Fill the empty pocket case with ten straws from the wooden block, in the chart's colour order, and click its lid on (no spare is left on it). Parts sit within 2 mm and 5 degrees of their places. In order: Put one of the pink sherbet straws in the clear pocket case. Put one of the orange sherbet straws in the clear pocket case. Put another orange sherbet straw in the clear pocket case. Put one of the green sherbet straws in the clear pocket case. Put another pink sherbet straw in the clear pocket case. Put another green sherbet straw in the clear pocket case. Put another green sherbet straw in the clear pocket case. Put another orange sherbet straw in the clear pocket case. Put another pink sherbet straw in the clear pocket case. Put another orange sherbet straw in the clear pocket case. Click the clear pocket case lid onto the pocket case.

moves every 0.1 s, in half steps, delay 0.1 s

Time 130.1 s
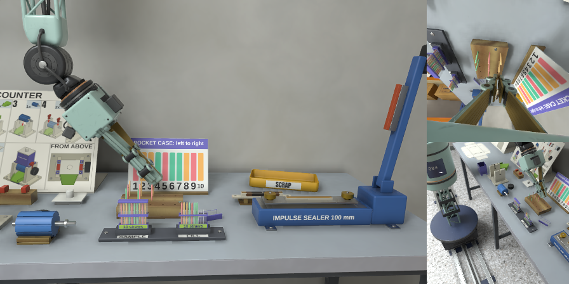C511 R465561463563576512491492599003e403379439

R500500502492500498500
R500500502492500500500
R500500502494502500500
R500498500496502499500
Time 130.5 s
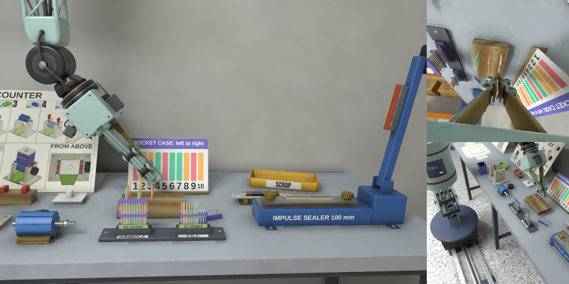C511 R465561463564577508491498600003e401379440

hold
hold
hold
R500486500
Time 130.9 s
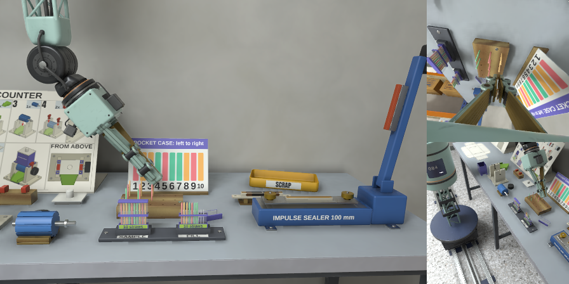C511 R465560463564577506492500600003e400379441

R500466500
R500440498
R505424495
R521428474
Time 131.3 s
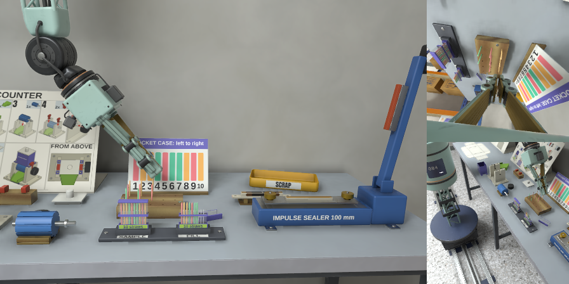C511 R465554463564576506491499600003e398373438

R539444450
R556470432
R562490425
R563504423
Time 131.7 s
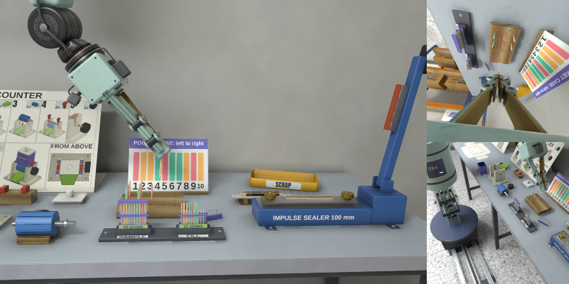C511 R472541454564577506491499600003e402362426

R563504423
R563500423
R560500424
R550502434
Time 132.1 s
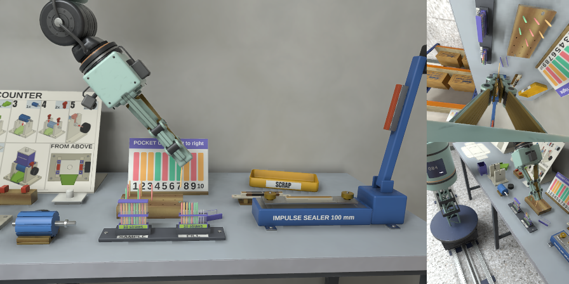C511 R486542437564577506491499600003e415361414

R540504448
R527506468
R515508481
R506504493
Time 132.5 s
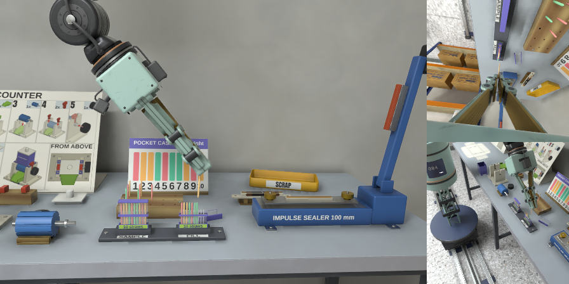C511 R495543425564577506491499600003e424361405

hold
R500500500
hold
hold
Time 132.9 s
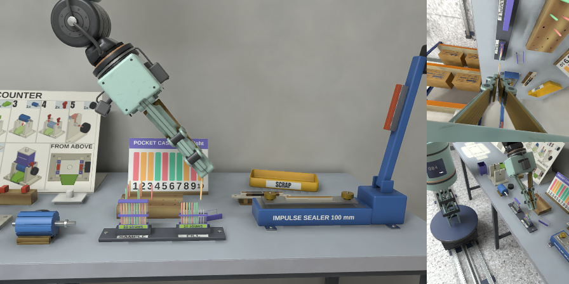C511 R496543424564577506491499600003e425362405

hold
R496502499501500496500
R494506499500500494500
R494512500500500492500
R496518501
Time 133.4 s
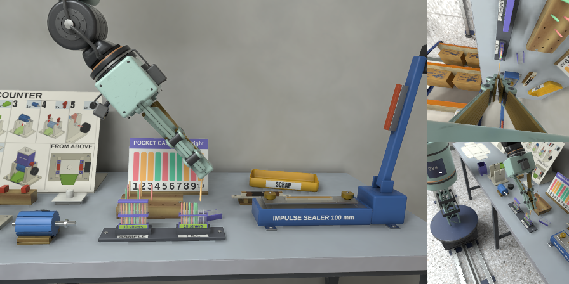C511 R495544424566575506492500600003e425364407

R498522500501500496500
R498524500
R498528500
R500532500
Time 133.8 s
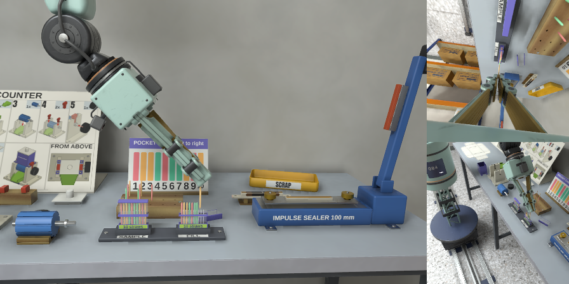C511 R494548424568573506491499600003e427369410

R500540500
R500544500
R500534500
R500522500500500500506
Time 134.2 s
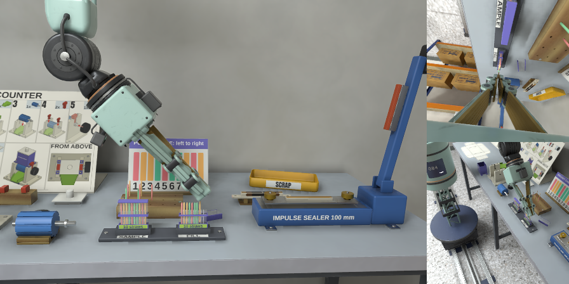C511 R494556424568573506492500600003e430377413

R500510500
hold
hold
R500496500
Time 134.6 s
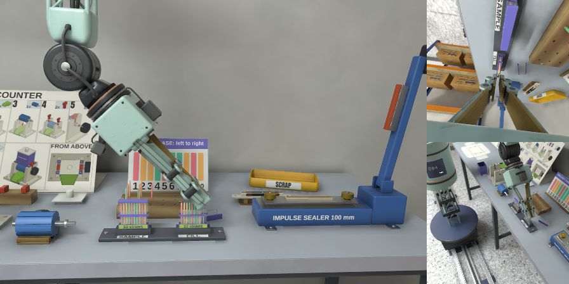C511 R494559424568573506492500600012e432380415

R500482500
R495466503502500500495
R473462526503500503500
R449470553507500504500
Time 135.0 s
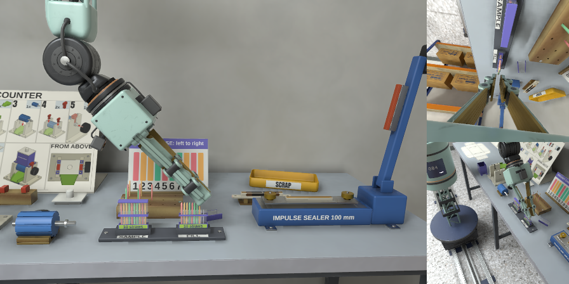C511 R494557424568573506492499600012e430376413

R432484574509500504500
R427494579511500505500
R424502580511498505500
R427504578511498505500
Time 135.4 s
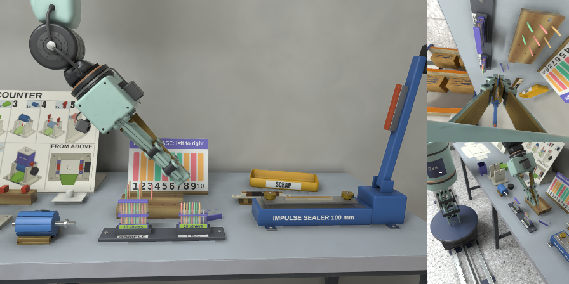C511 R481551438566574511492492599004e418371421

R438512567511498505500
R451520554509498504500
R472524530
R489522512503498503500
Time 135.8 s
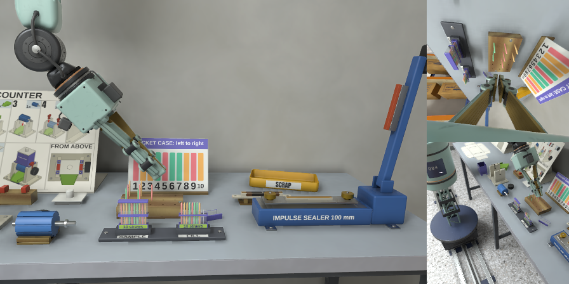C511 R467554453564575517492485599004e407373431

R500514500
hold
hold
hold
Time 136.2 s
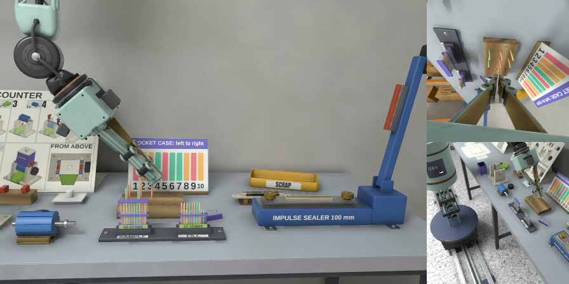C511 R466557454563575518491484598004e408375433

R500508502
R499516504
R499518504
R500514500
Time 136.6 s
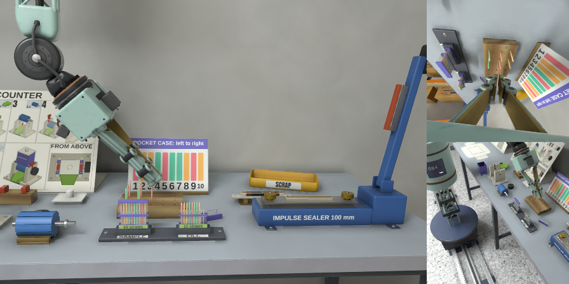C511 R466558455563576518491484598004e408377433

R500508500502500500500
R500508500
hold
hold
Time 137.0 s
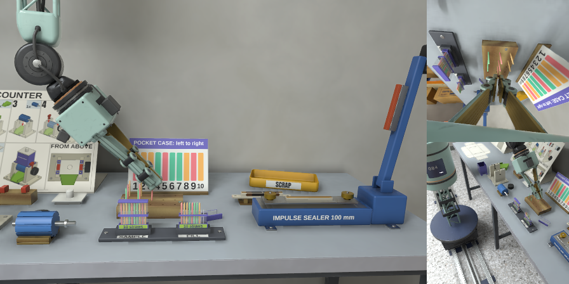C511 R466560455563575519491483598004e409379434

R500502500494500500500
R500502502490500500500
R499500504490500500500
R500498502490502500500
